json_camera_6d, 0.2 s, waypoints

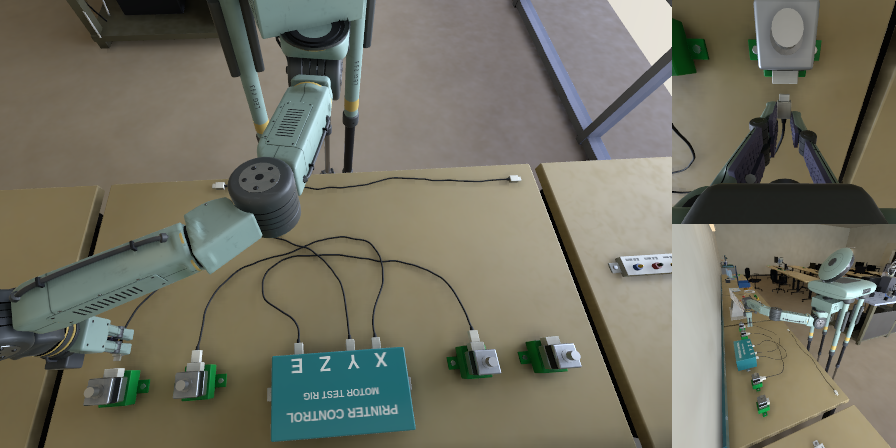R -417 225 610, -2 42 91, -100 6 -5, 16. Base. Camera 711, 1 -41 -91
{"arm": {"position": [-0.417, 0.225, 0.610], "rotation": [0.073, 0.907, -0.414, -0.997, 0.058, -0.050], "gripper": 0.016}, "base": [0.000, 0.000, 0.000]}

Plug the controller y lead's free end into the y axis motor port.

{"arm": {"position": [-0.417, 0.231, 0.607], "rotation": [0.073, 0.907, -0.414, -0.997, 0.058, -0.050], "gripper": 0.000}, "base": [0.000, 0.000, 0.000]}
